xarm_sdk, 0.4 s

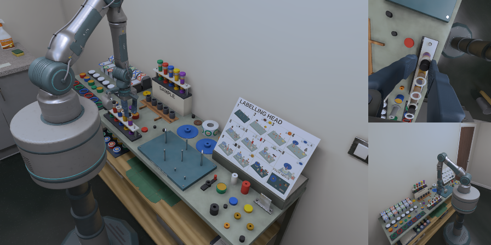R 382 67 1014, 0 0 -100, -100 5 0, 29. Base. Camera -286 -1028 1902, 57 56 -60, 71 -70 2
arm.set_servo_cartesian([382.3, 67.2, 1014.1, -180.0, 0.0, -93.1])
arm.set_gripper_position(277)
base.move(0.0, 0.0, 0.0)

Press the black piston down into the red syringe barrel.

arm.set_servo_cartesian([382.3, 71.8, 1034.8, -180.0, 0.0, -93.1])
base.move(0.0, -0.2, 0.0)
